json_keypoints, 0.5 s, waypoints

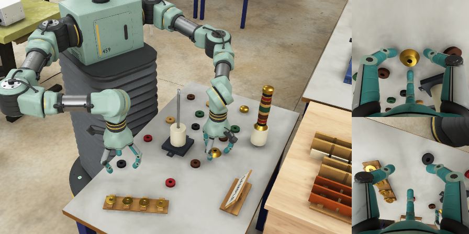R 504 -240 69, 0 0 -100, -14 99 0, 76, tips 0 -45 146, 40 23 146, -40 23 146. L 612 82 17, 0 0 -100, 38 -92 0, 65, tips 0 40 146, 35 -20 147, -35 -20 146. Base. Camera 1256 -620 888, -62 50 -61, 62 78 1
{"right": {"points": [503.4, -240.1, 188.5, 510.0, -286.9, 68.3, 497.1, -192.2, 68.8], "thumb": [0.0, -45.4, 146.4], "index": [39.9, 23.2, 146.5], "middle": [-39.8, 22.8, 146.4]}, "left": {"points": [612.0, 81.4, 137.0, 628.4, 42.8, 16.9, 596.0, 121.0, 17.2], "thumb": [0.0, 40.1, 146.4], "index": [35.0, -20.5, 146.5], "middle": [-34.9, -20.4, 146.5]}, "base": [0.0, 0.0, 0.000]}

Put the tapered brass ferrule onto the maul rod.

{"right": {"points": [503.4, -240.1, 188.5, 510.0, -286.8, 68.3, 497.1, -192.2, 68.8], "thumb": [0.0, -44.7, 146.3], "index": [40.3, 23.5, 146.4], "middle": [-39.5, 23.1, 146.3]}, "left": {"points": [611.1, 81.4, 134.3, 627.6, 42.8, 14.2, 595.1, 121.2, 14.4], "thumb": [0.0, 40.6, 146.1], "index": [35.1, -20.7, 146.5], "middle": [-35.0, -20.5, 146.4]}, "base": [0.0, 0.1, 0.000]}
